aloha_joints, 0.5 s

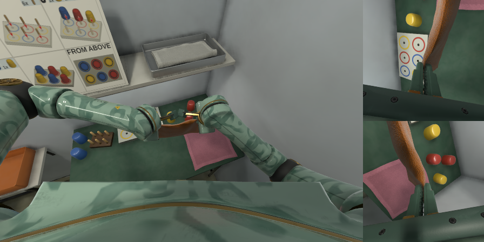R joints 24 17 -48 122 58 -129 2, 390 -75 273, 44 8 -89, 88 13 45, 4. L joints 74 32 -104 129 75 -113 56, 360 114 275, 45 8 -89, -88 -11 -46, 4. Torso joints 523. Base. Head 0 58. Camera 90 0 747, 53 0 -85, 0 -100 0
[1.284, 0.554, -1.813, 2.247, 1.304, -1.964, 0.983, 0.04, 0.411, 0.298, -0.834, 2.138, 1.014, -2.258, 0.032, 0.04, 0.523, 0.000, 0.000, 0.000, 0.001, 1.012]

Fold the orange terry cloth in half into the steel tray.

[1.479, 0.469, -1.839, 2.318, 1.568, -2.312, 1.466, 0.02, 0.586, 0.344, -0.819, 2.157, 0.985, -2.052, -0.224, 0.02, 0.523, 0.000, 0.000, 0.000, 0.000, 1.012]
